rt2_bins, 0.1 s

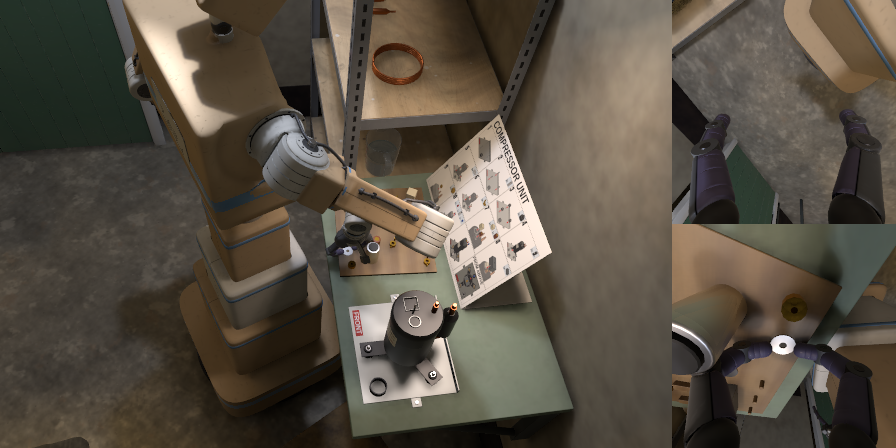R 207 -194 808, 2 17 -98, -99 12 0, 22, tips 0 -21 130, 0 18 130. L 40 356 642, 7 6 -100, -69 -72 -9, 126, tips 0 74 146, 0 -73 147. Base. Camera -252 -864 2181, 29 46 -84, 88 -48 4

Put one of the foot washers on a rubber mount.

0 128 128 132 128 128 128 241 128 128 128 128 128 128 128 128 128 128 128 128 0 128 128 128 128 128 128 128 128 128
